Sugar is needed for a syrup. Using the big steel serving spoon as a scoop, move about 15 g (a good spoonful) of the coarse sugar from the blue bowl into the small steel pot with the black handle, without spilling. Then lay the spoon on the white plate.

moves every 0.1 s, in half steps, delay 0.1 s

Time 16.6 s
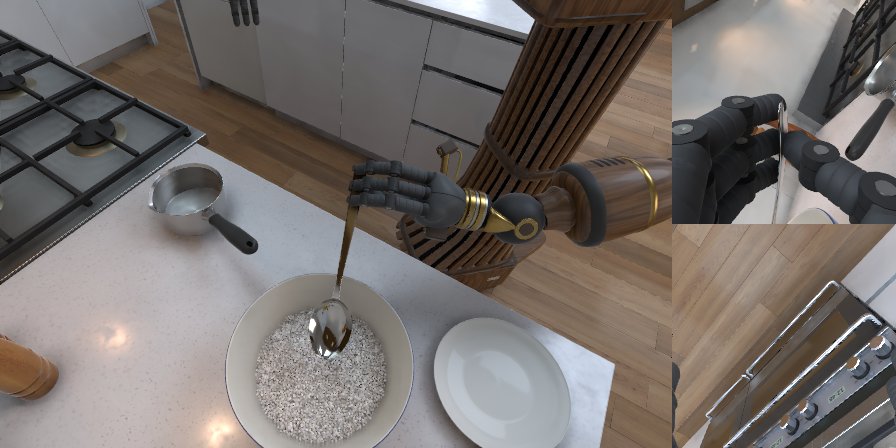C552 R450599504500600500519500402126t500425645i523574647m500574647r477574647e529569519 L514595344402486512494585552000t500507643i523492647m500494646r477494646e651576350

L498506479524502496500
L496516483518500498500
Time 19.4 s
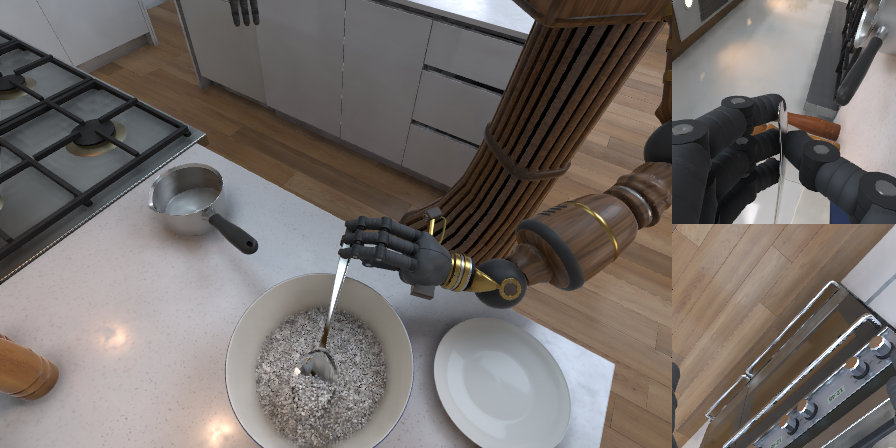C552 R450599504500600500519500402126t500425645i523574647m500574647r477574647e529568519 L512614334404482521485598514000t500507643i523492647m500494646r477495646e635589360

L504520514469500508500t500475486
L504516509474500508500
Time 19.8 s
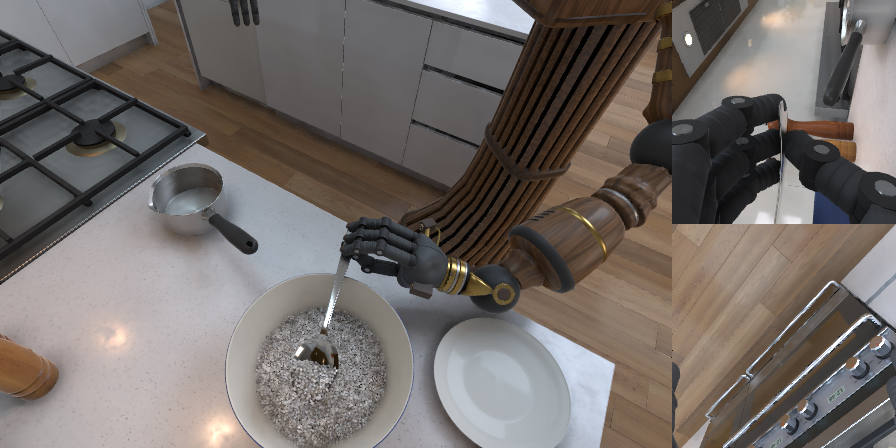C552 R450599504500600500519500402126t500425645i523574647m500574647r477574647e529568519 L512618336405482525479598493000t500508644i523492647m500494646r477495646e633591362

hold
L500500500498500501500
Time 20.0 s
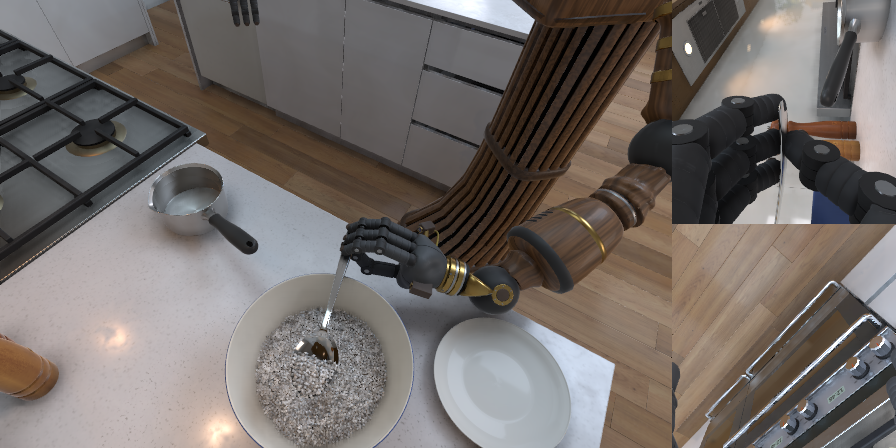C552 R450599504500600500519500402126t500425645i523574647m500574647r477574647e529568519 L512619337405482526479597490000t500508644i523492647m500494646r477495646e633591362

L500498500
hold
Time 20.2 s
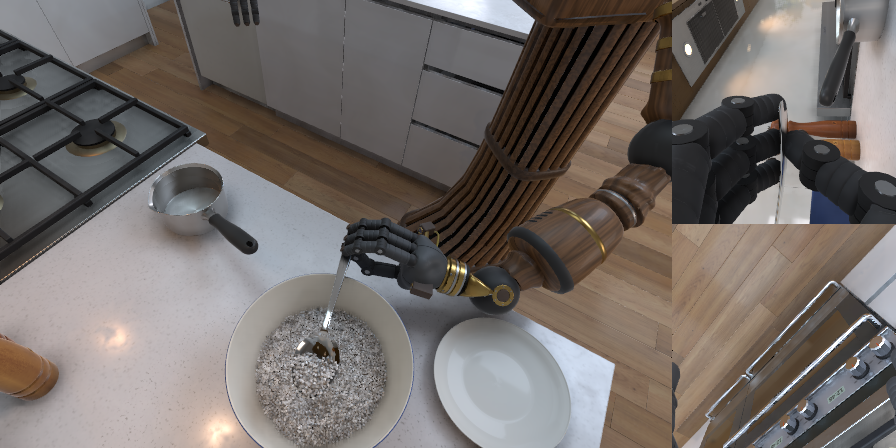C552 R450599504500600500519500402126t500425645i523574647m500574647r477574647e529568519 L512619337405482526479597490000t500508644i523492647m500494646r477495646e633591362

hold
hold
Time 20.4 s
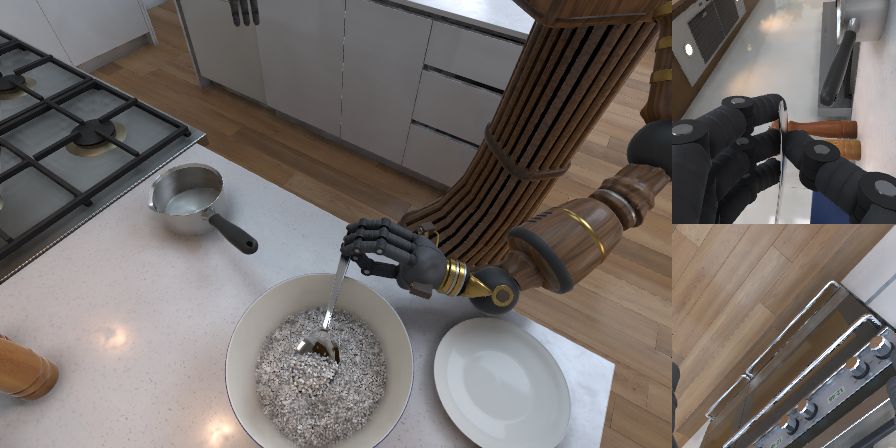C552 R450599504500600500519500402126t500425645i523574647m500574647r477574647e529568519 L512619337405482526479597490000t500508644i523492647m500494646r477495646e633591362

hold
hold
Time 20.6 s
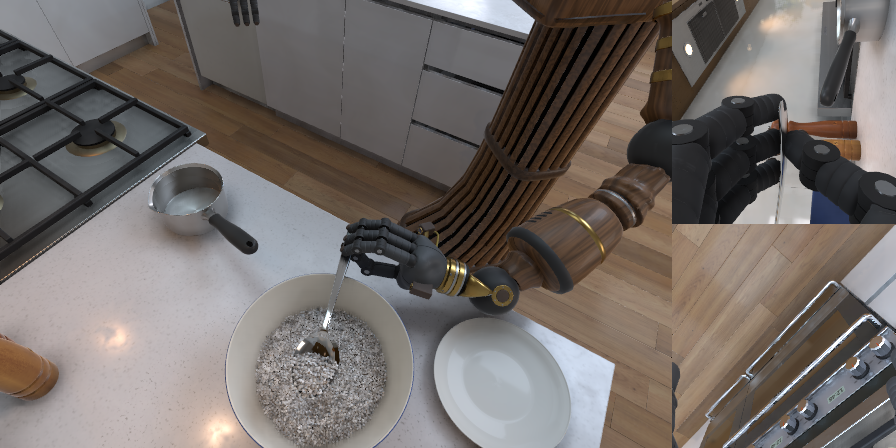C552 R450599504500600500519500402126t500425645i523574647m500574647r477574647e529568519 L512619337405482526479597490000t500508644i523492647m500494646r477495646e633591362

hold
hold
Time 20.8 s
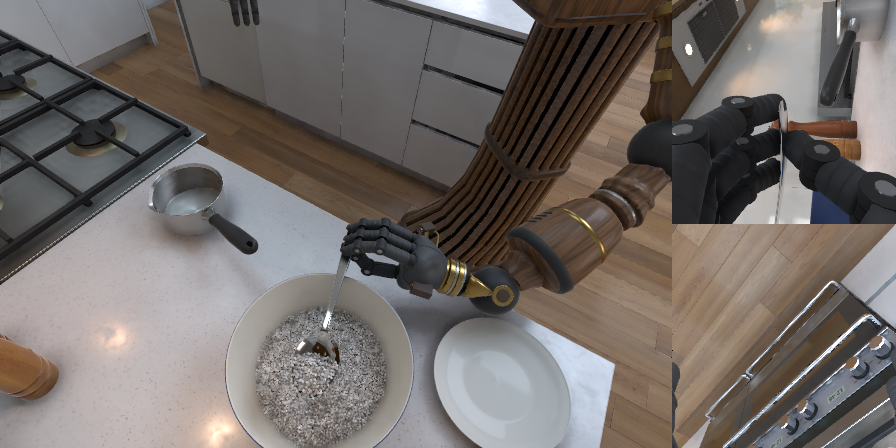C552 R450599504500600500519500402126t500425645i523574647m500574647r477574647e529568519 L512619337405482526479597490000t500508644i523492647m500494646r477495646e633591362

L497498507
L494496513
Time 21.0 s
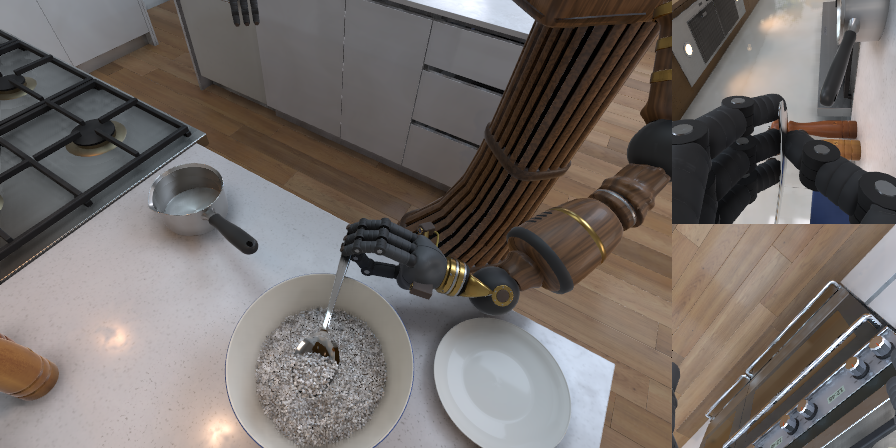C552 R450599504500600500519500402126t500425645i523574647m500574647r477574647e529568519 L512619337405482526479597490000t500508644i523492647m500494646r477495646e633591362

L490494521498502501500i500524486m500517491r500516491
L484490530
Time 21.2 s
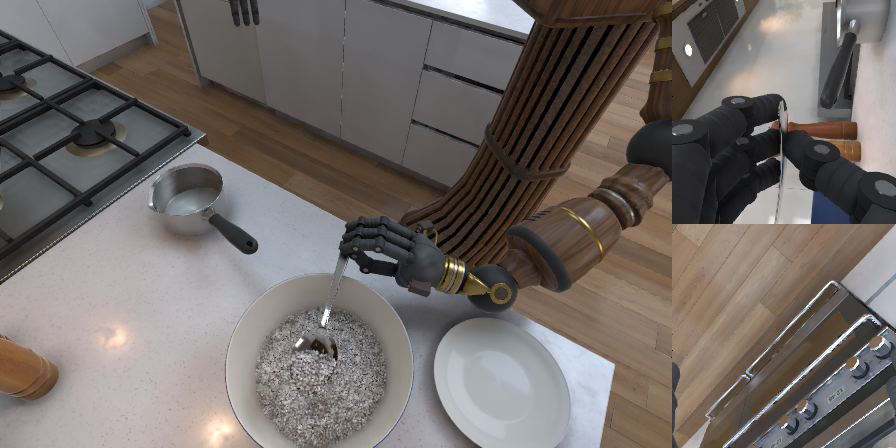C552 R450599504500600500519500402126t500425645i523574647m500574647r477574647e529568519 L511619338405482526479597490000t500508644i523492647m500494646r477495646e633592363

L475488543498502501500
L472488552496504501500
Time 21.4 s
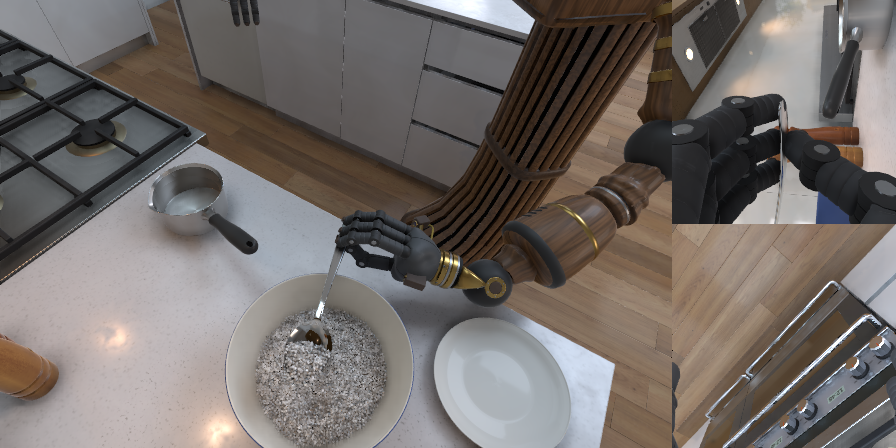C552 R450599504500600500519500402126t500425645i523574647m500574647r477574647e529568519 L509618342405482527478597490000t500508644i523492647m500494646r477495646e633593364

L467488562496506501500
L463488567
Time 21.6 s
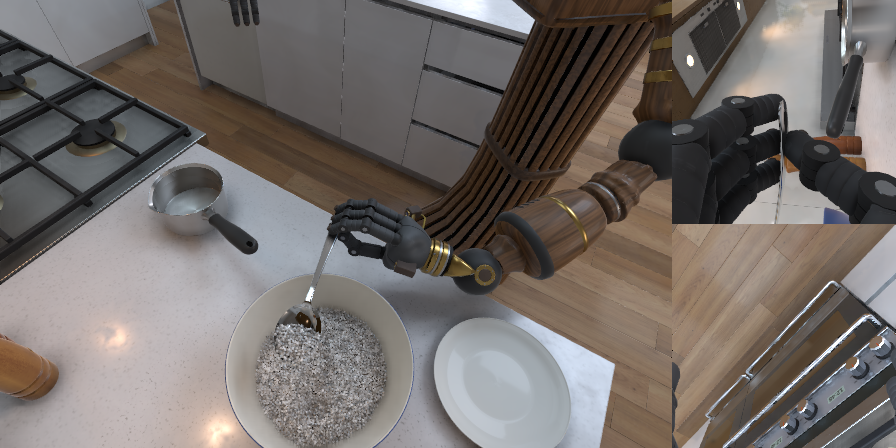C552 R450599504500600500519500402126t500425645i523574647m500574647r477574647e529568519 L505617348406482529478597489000t500508644i523492647m500494646r477495646e631595367

L460490570498504501500
L461492571498506501500
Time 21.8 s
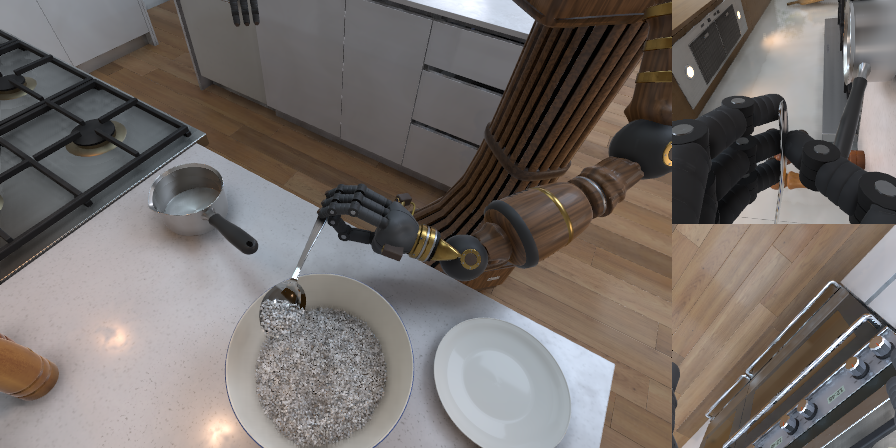C552 R450599504500600500519500402126t500425645i523574647m500574647r477574647e529568519 L501616356406482530478597489000t500508644i523492647m500494646r477495646e629598371

L460494574497506499500
L459496572499506498500
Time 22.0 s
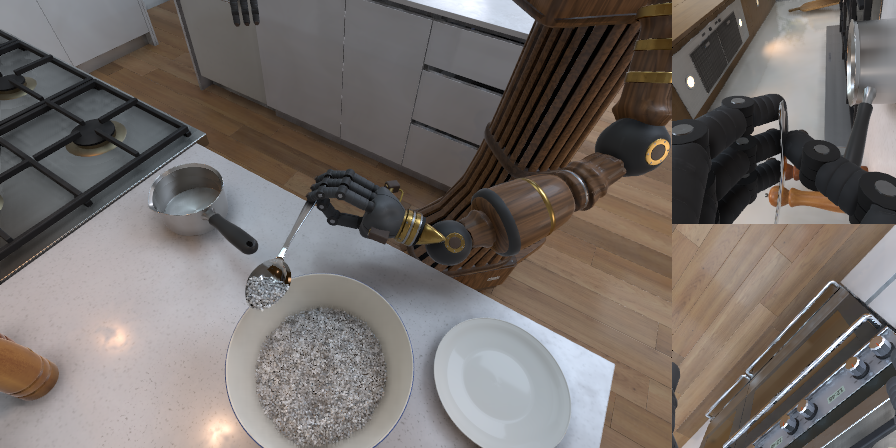C552 R450599504500600500519500402126t500425645i523574647m500574647r477574647e529568519 L496615364407482532477597490000t500508644i523492647m500494646r477495646e626600376

L457496573500506500500
L458498575500506500500
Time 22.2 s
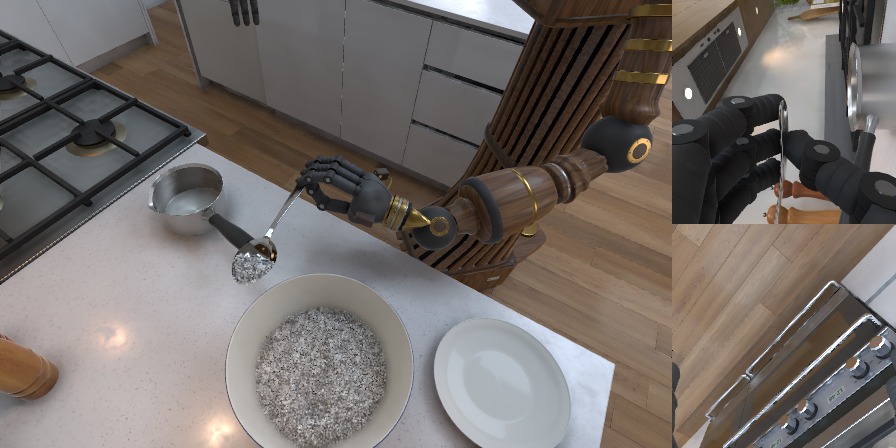C552 R450599504500600500519500402126t500425645i523574647m500574647r477574647e529568519 L492615373408482534477597490000t500508644i523492647m500494646r477495646e623603381

L458498575499506498500
L459498572497506499500
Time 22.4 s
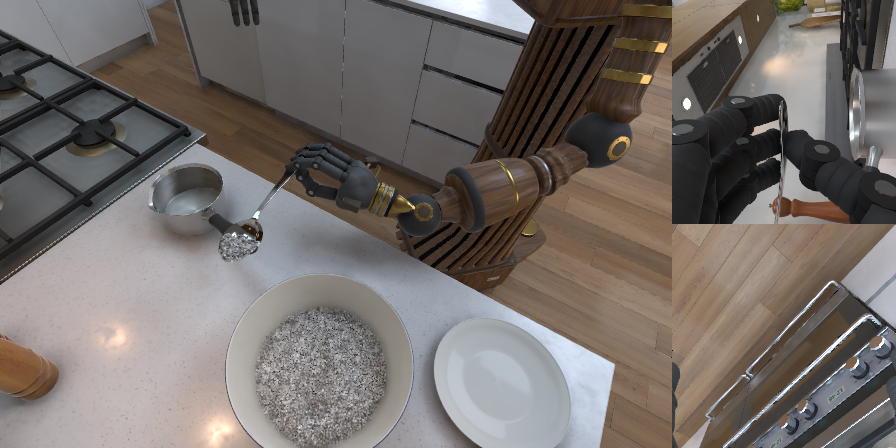C552 R450599504500600500519500402126t500425645i523574647m500574647r477574647e529568519 L487615381408482536477597491000t500508644i523492647m500494646r477495646e619605386

L459496572498506501500
L458498575500506500500
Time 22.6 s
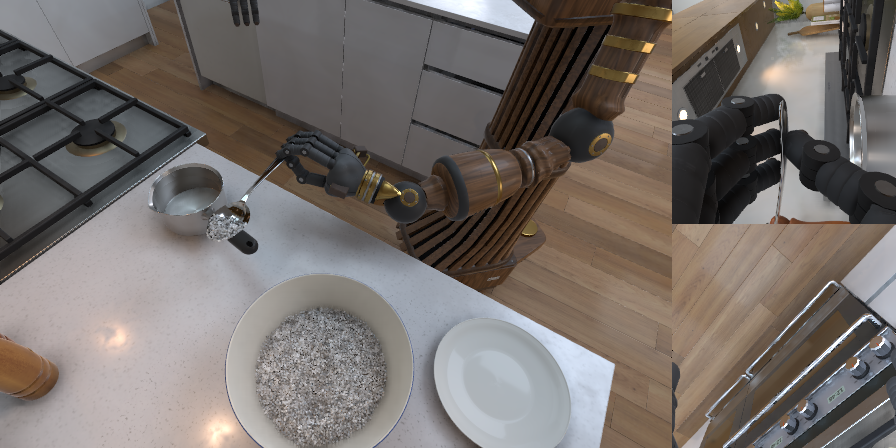C552 R450599504500600500519500402126t500425645i523574647m500574647r477574647e529568519 L482615389409482538477597491000t500508644i523492647m500494646r477495646e614606392

L458498575499506498500
L457498573499506498500
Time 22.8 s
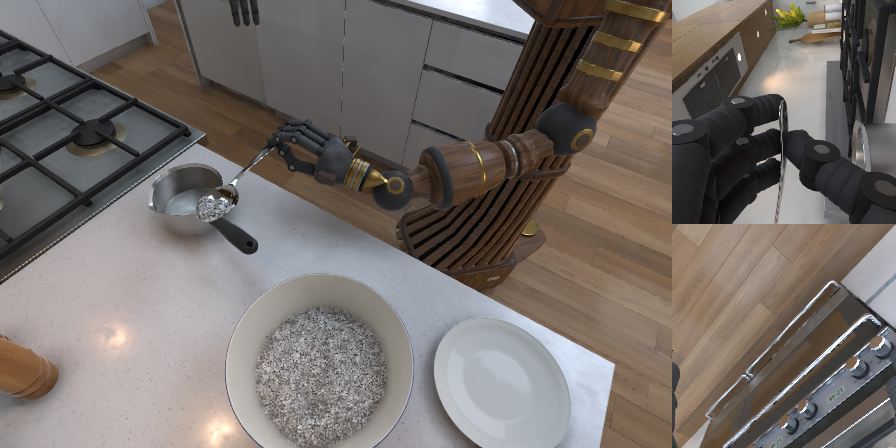C552 R450599504500600500519500402126t500425645i523574647m500574647r477574647e529568519 L477614398410482539477597492000t500508644i523492647m500494646r477495646e609607398

L459498572500506500500
L459498572500506500500t500475486i500525485
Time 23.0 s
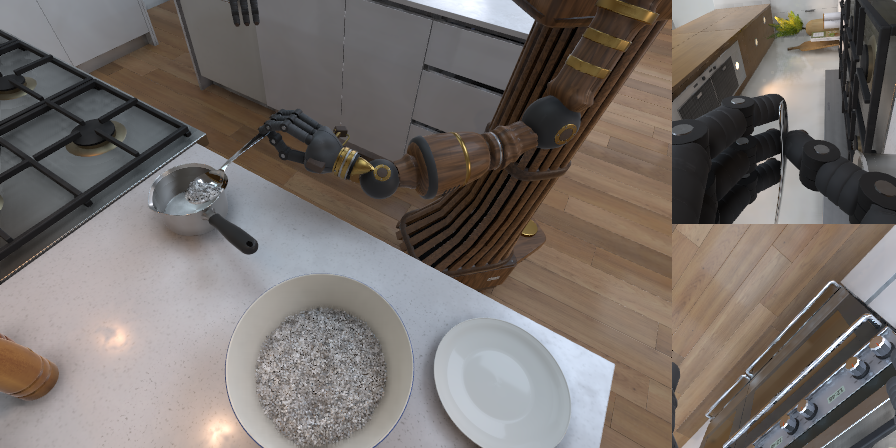C552 R450599504500600500519500402126t500425645i523574647m500574647r477574647e529568519 L472614406411482541477597493000t500508644i523492647m500494646r477495646e604607403

L460496567
L465496559497504499500
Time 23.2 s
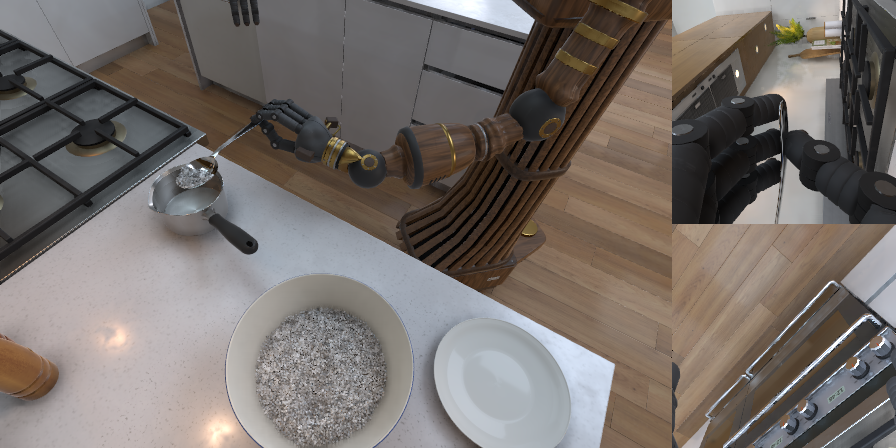C552 R450599504500600500519500402126t500425645i523574647m500574647r477574647e529568519 L467614414412482543477597494000t500508644i523492647m500494646r477495646e600606408

L474498548497504499500
L479498538500504500500
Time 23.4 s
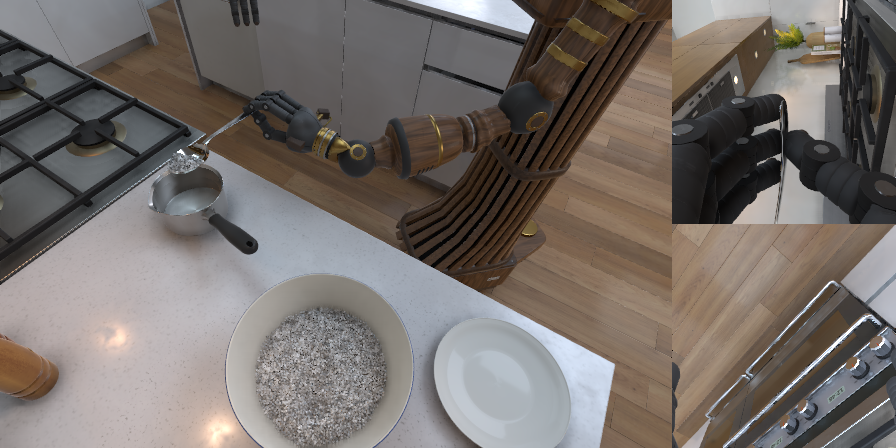C552 R450599504500600500519500402126t500425645i523574647m500574647r477574647e529568519 L464614420412482544477597493000t500508644i523492646m500494646r477495646e596605411

L486500526
L493498514
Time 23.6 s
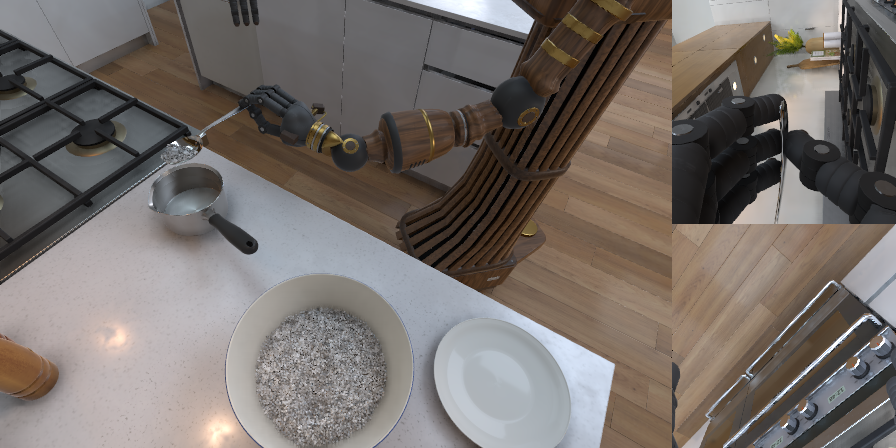C552 R449599503500600500519500402126t500425645i523574647m500574647r477574647e529568519 L461614424413482545477597494000t500508644i523492646m500494646r477495646e594604413

L500496507
L501498504
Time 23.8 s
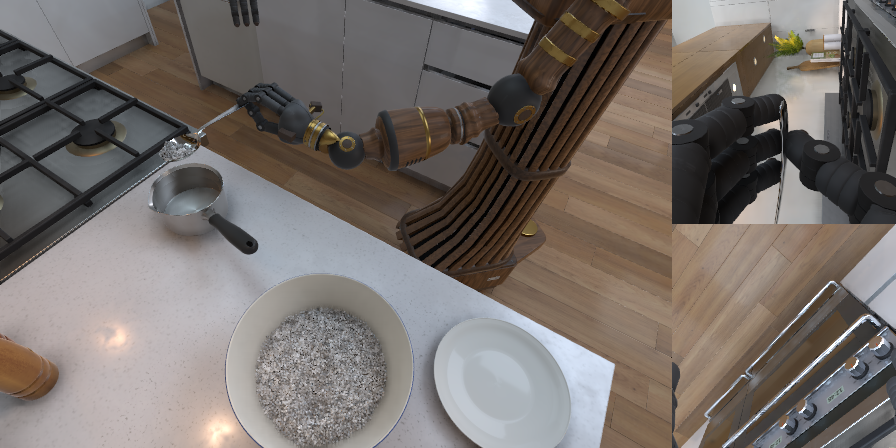C552 R450599503500600500519500402126t500425645i523574647m500574647r477574647e529569519 L461614425413482545477597494000t500508644i523492646m500494646r477495646e594604413

L499500503
R500500500
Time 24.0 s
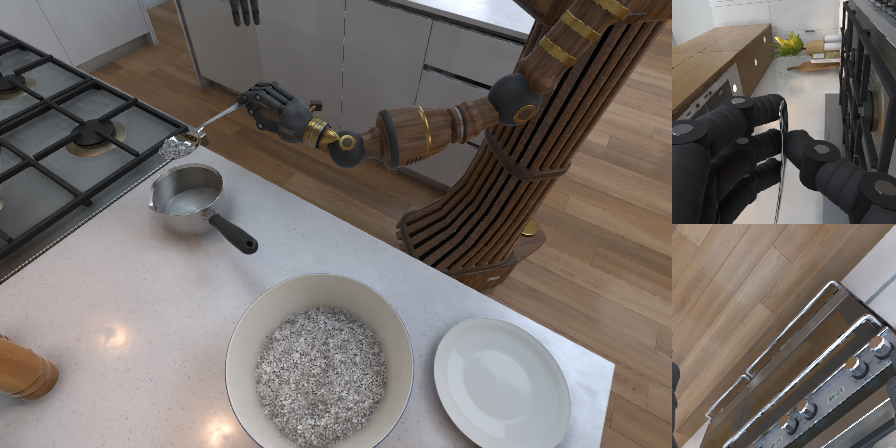C552 R450599504500600500519500402126t500425645i523574647m500574647r477574647e529569519 L461614425413482545477597494000t500508644i523492646m500494646r477495646e594604414

L500498500
L500494500504500499500
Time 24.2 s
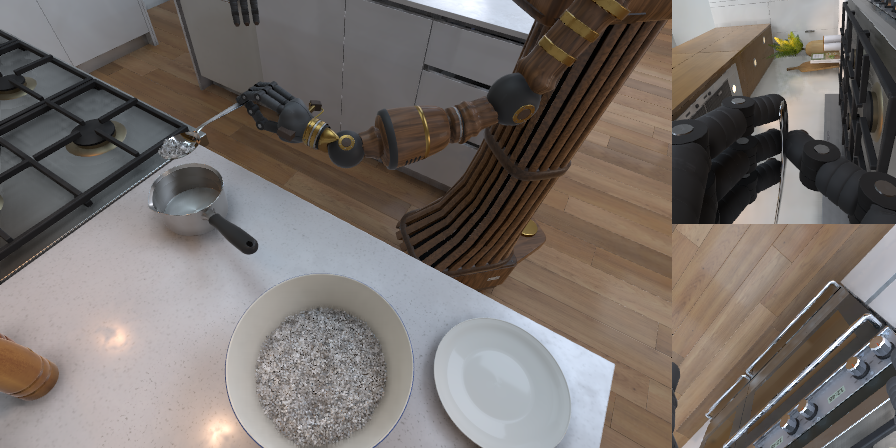C552 R450599504500600500519500402126t500425645i523574647m500574647r477574647e529569519 L461614426413482545477597494000t500508644i523492646m500494646r477495646e594604414

L503492501509500496500
L503488501519500492500
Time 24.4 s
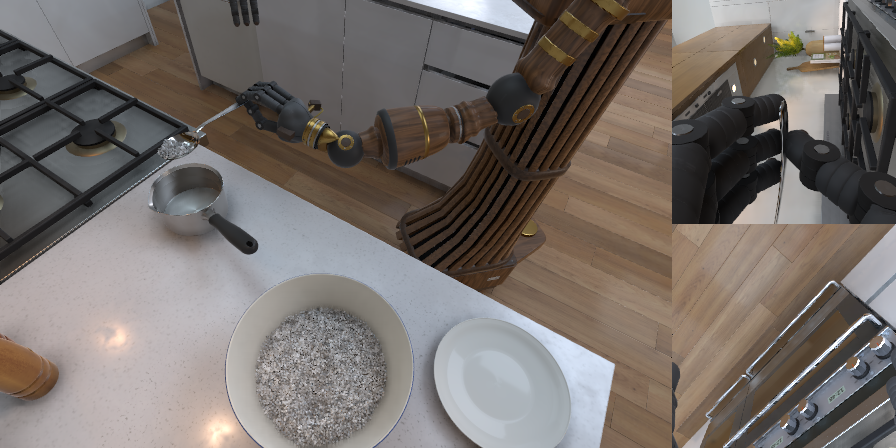C552 R450599504500600500519500402126t500425645i523574647m500574647r477574647e529569519 L460614426413481545478597497000t500508644i523492646m500494646r477495646e594604414

L500484500527500490500
L498480497531500489500
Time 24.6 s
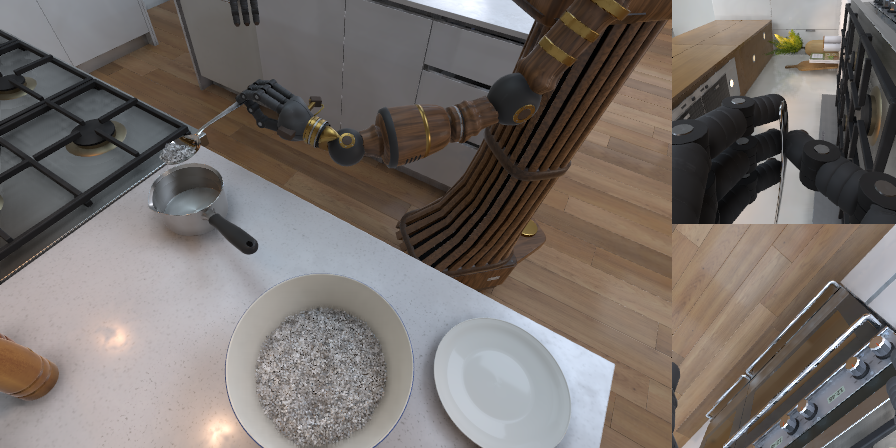C552 R450599504500600500519500402126t500425645i523574647m500574647r477574647e529569519 L461612426412481543482598506000t500508644i523492646m500494646r477495646e595605415

L496478493534500490500
L495476489534500490500
